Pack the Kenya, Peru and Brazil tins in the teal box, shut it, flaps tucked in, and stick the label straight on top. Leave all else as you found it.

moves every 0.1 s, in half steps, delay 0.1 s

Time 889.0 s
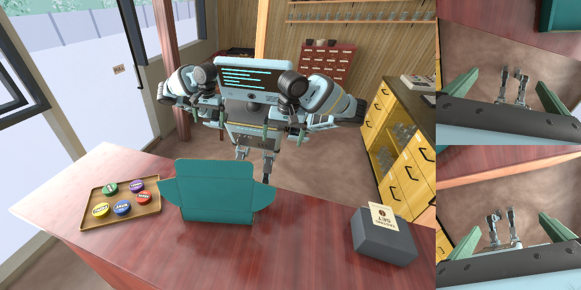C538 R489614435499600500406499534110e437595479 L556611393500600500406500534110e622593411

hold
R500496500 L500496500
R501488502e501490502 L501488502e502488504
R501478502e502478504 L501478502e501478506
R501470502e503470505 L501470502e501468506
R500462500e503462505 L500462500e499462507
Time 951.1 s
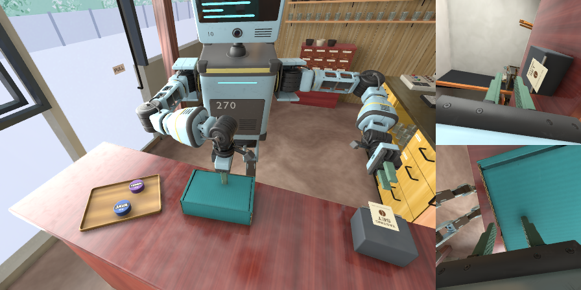C538 R505636376503600509479510403048e438589411 L623617344462507408503600507024e668587464

R500518500506500499500
hold
hold
R500502500 L500512500497500499508
R499484498 L503528501496500500500
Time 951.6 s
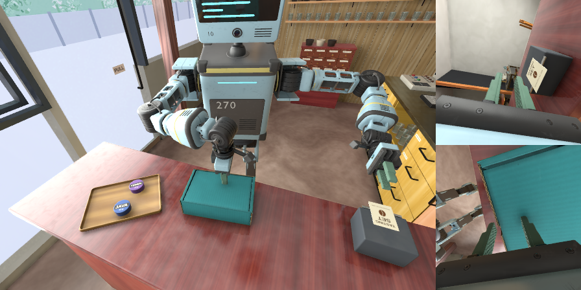C538 R505636375503599512479513403048e439589411 L623617345462507408503600506025e668587464

R495462480498500496500e500474500 L505548506495502503500
R491446458491500491500 L507560510493502503500
R487450437488502484500 L504566505493502503500
R484464421484502481500 L499562494495502503500
R482468413484502481500 L494538478
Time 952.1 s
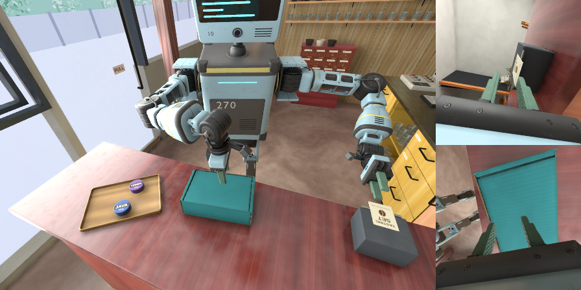C538 R503625365512599506479509403048e438584411 L625632346461501408501600501032e666588458

R482470417484502481500 L490514469
R486476435486502485500 L488502470
R492484455488500490500 L490502478
R498492477 L494502487
R499498494
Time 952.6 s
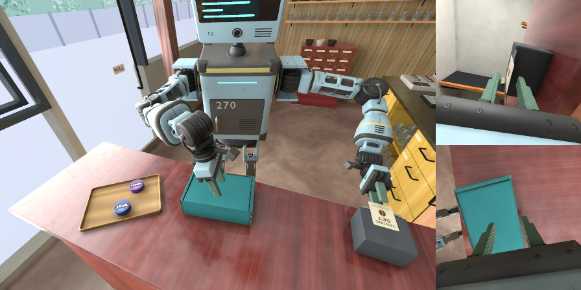C538 R499619348525597495479500402048e439583411 L622635339460500408500600500032e663590449

L500500500
hold
hold
hold
R500502500500500500471 L500500500500500500468
hold
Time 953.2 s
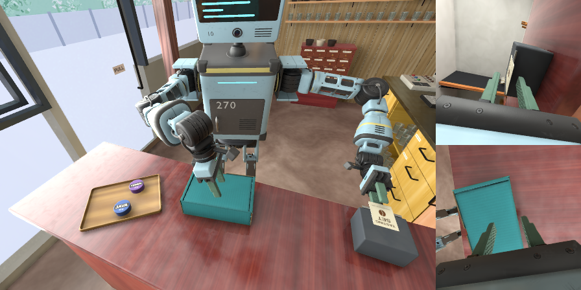C538 R499619348525597494479500402048e440582410 L622635339460500408500600500032e663590449

R500500500
hold
hold
hold
hold
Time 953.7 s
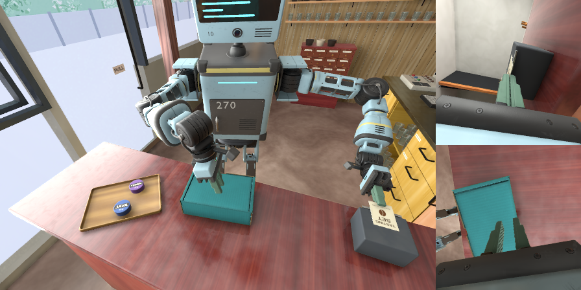C538 R499618348525597494479500402019e440582410 L622635339460500408500600500000e663590449

hold
hold
hold
L502496504
L506488513
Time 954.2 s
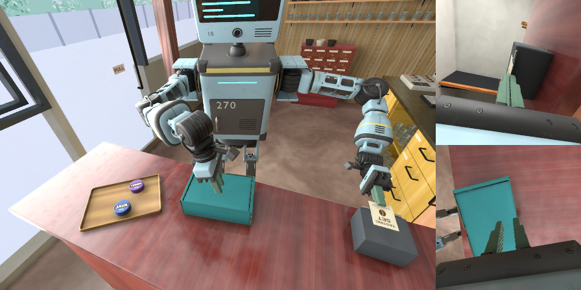C538 R499619348525597494479500402019e440583410 L622635339460500408500600500000e663590449

L503470521
L494450525500498500500
L467450525504498498500
L431472522505496497500
L407490519508496498500
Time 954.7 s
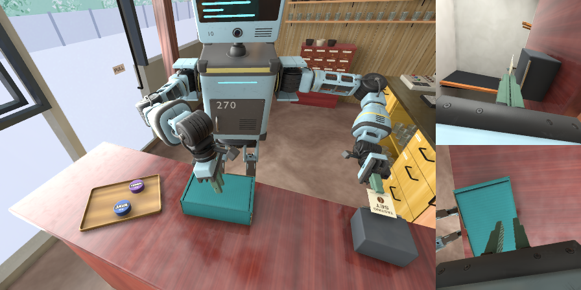C538 R500618348525597494479500402019e440582410 L618625345462502408501600502000e666588457

L400498518510496497500
L402498518507496497500
L401500521507496497500e482492449
L402500518510496497500e473488435
L400498519510496497500e468488429
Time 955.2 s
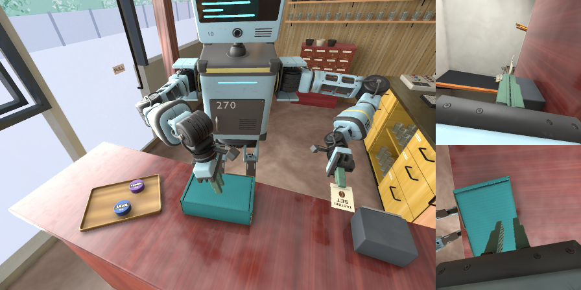C538 R500619348525597494479500402019e440583410 L590624350465510407503600509000e663587449

Re498494501 L402500518509496496500e461490423
L400498519509496496500e449490418
L400496519510494497500e438490414
L401500521510494497500e429492412
L400498519508496498500e421492414
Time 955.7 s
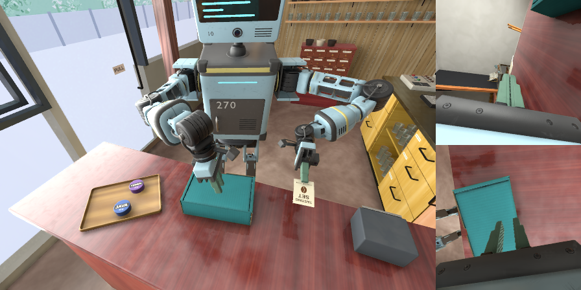C538 R499619348525597494479500402019e439582411 L563624356470519407505598519000e651584428

L400498519508496498500e412494418
L400498519508496498500e404496426
L400496519508496498500e397498434
L401498521509496496500e394500442
L400498522509496496500e390502451
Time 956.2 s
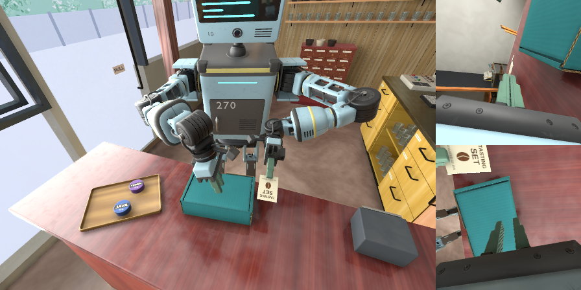C538 R500619348525597494479500402019e439582410 L536623361474527407507596527000e626583407

L400496519508496498500e390502462
L400498519508496498500e388504470
L403500520510496497500e389506478
L405498519510496497500e394504487
L419496517506496499500e411504496
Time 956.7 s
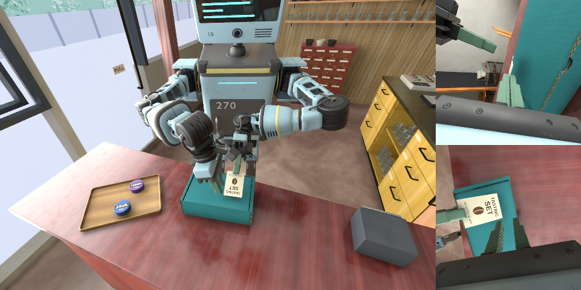C538 R499619348525597495479500402019e439582410 L509623367479536409508593535000e596584397

L444498514504498498500
L470500508504500498500
hold
hold
hold
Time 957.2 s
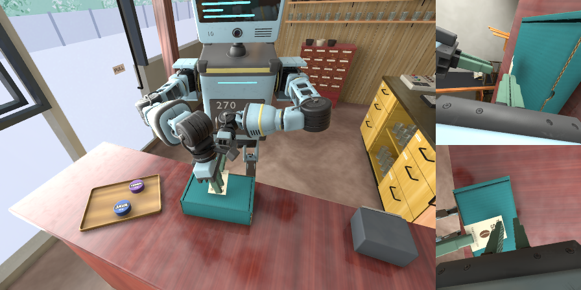C538 R500619348525597494479500402019e439582411 L499623369481539410509592538000e582585396

hold
R500500500 L501510502
R500502500 L501522502
R498514505 L503528501
R493526512 L502528499498498501500
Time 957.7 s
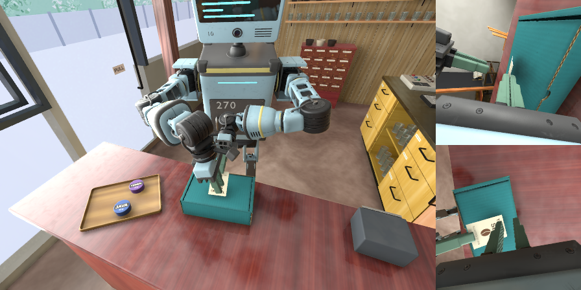C538 R500619348525597494479500402019e439582411 L499626369480539410509592538000e582586396

R488536517 L500526500
R486540518 L499520503500500500500
R491540513
R495538507 L500504500
R499534503
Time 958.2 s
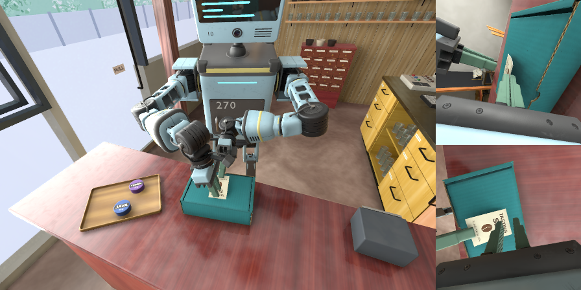C538 R497629352525597494479500402019e433588412 L499630370481539410509592538000e581590397

R498532501
R500526500
R500522500
hold
R500510500
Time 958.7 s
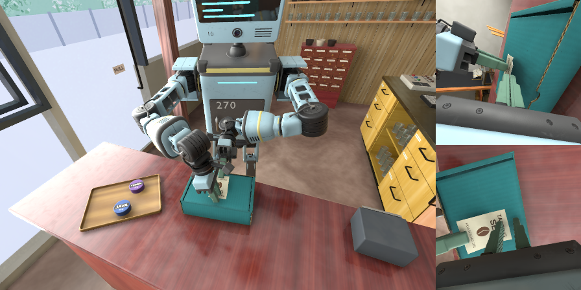C538 R497635352525597494479500402019e433592413 L499631369481539410509592538000e581590397

hold
hold
L500498500500500500522
hold
hold
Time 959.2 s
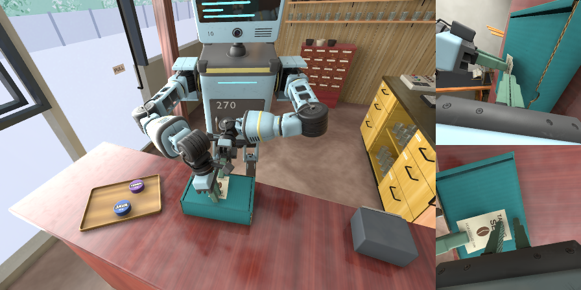C538 R497635352525597494479499402019e433592413 L499631370481539410509592538007e581590397

hold
hold
hold
hold
hold
L502498504
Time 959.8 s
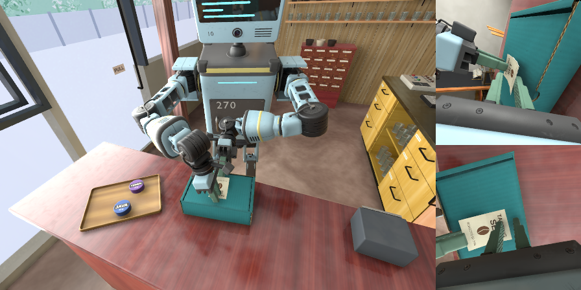C538 R497635352525597494479499402019e433592413 L499631370481539410509592538022e581590397

L505492515
L508488530e497490499
L509486542e493490499
R500502500 L509488551e491496500
R500490500 L511492555e487502502
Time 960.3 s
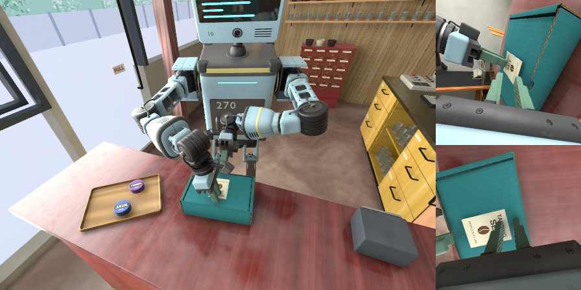C538 R497635352525597494479499402019e432592413 L501628377481539410509592538022e581588397

R503480512 L510498548
R507474532e481484507 L508500540
R511482550 L504500527
R512492557
R510510548
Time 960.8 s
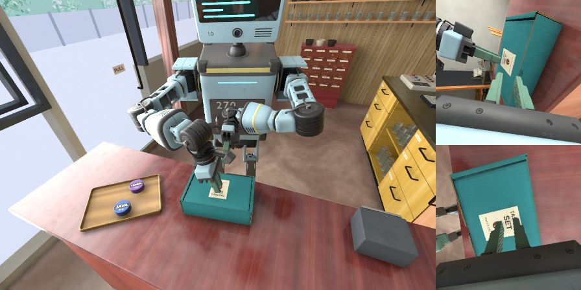C538 R499631360525597494479499402019e429590414 L503627388481539410509592538022e578589397

R507522528
R504530513
R500528504
R500520500
hold
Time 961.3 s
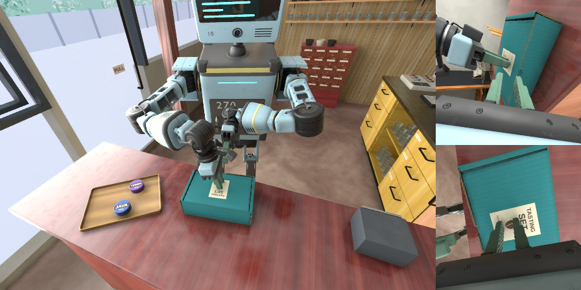C538 R500635365526596494479499402019e426593416 L503627388481539410509592538022e578590397

R500508500
R500498500
R500486500
R500476500
R500478500
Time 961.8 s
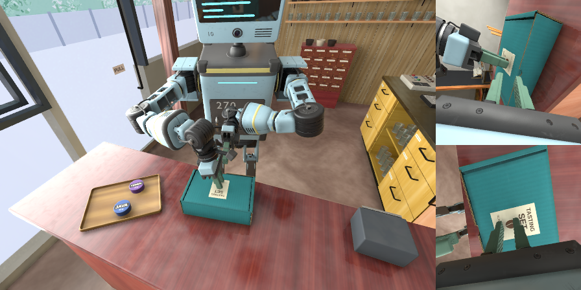C538 R500634365525597494479500402019e426593416 L503627387481539410509592538022e578590397

R500490500
L500502500
hold
hold
R490488503500500500540 L500500500500500500538
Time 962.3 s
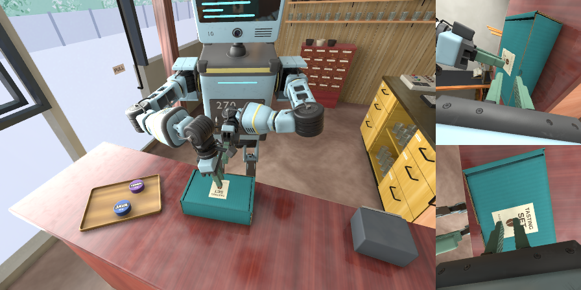C538 R500632365525597494479500402019e426591416 L503627388481539410509592538022e578590397

R478474504500500500540
R461456508500500500540
R451444513e463468516
R446436513
R448440512
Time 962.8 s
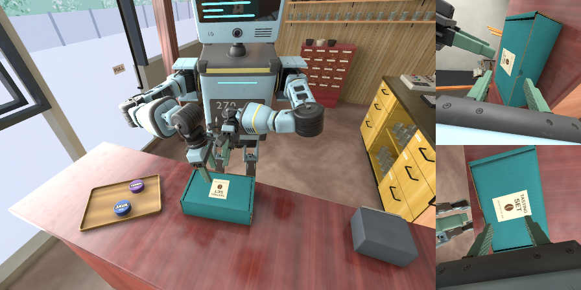C538 R491621367525597494479500402060e420587418 L503627388481539410509592538060e578590397

R460452508
R472468507
R486486503 L500502500
hold
hold
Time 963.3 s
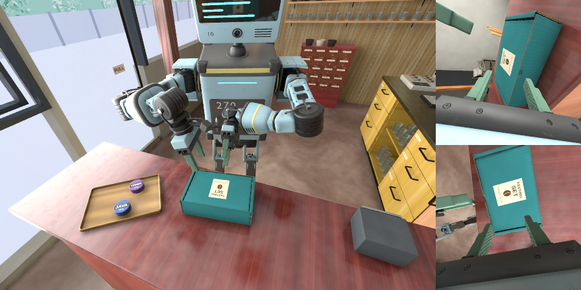C538 R483612369525597494479500402060e414582422 L503627388481539410509592538060e578590397

hold
R500500500
hold
hold
hold
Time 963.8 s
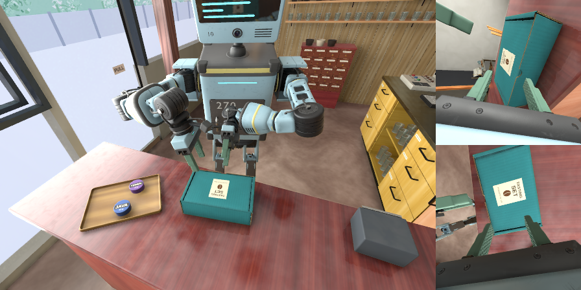C538 R483612369525597494479500402060e414582422 L503627388481539410509592538060e577590397

hold
hold
hold
hold
hold
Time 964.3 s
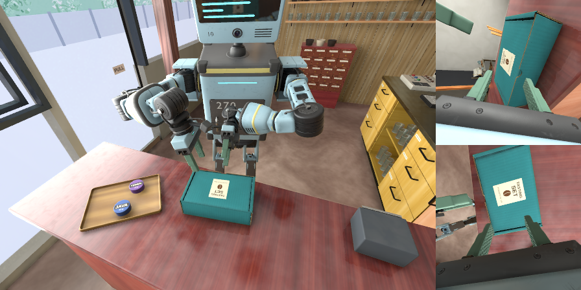C538 R483612369525597494479500402060e414582422 L503627388481539410509592538060e577590397

done
